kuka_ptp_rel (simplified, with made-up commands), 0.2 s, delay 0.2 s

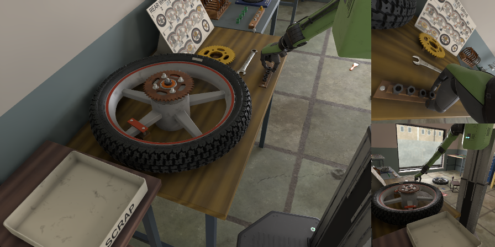R joints -35 48 70 -17 68, 199 -586 24, -8 -11 -99, 81 -58 0, 15, tips 16 26 124, 15 68 126, 7 44 68, -10 42 61. Torso joints 896. Base. Camera 272 550 777, 19 -69 -70, -97 -22 -6

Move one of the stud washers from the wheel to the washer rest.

PTP_REL {A1 -0.61, A2 0.52, A3 0.59, A4 0.02, A5 0.85}
SET_middle({middle_x 0.6, middle_y -0.1, middle_z 1.1})
